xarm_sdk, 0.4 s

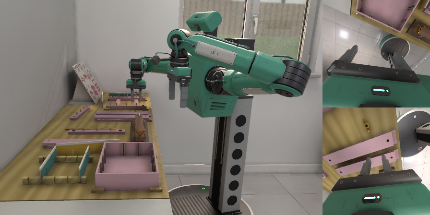R 374 -267 110, -1 0 -100, -94 35 1, 33. L 372 434 275, -1 0 -100, 0 -100 0, 110. Base. Camera 718 1371 506, -28 -92 -25, -96 28 4
right.set_servo_cartesian([373.7, -266.7, 109.7, 179.6, 0.0, -110.3])
right.set_gripper_position(255)
left.set_servo_cartesian([372.5, 434.3, 274.8, 179.9, 0.4, 0.0])
left.set_gripper_position(850)
base.move(0.0, 0.0, 0.0)

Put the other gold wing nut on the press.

right.set_servo_cartesian([360.5, -345.9, 105.0, 179.7, -0.2, -94.1])
left.set_servo_cartesian([372.6, 434.2, 274.9, 180.0, 0.4, 0.0])
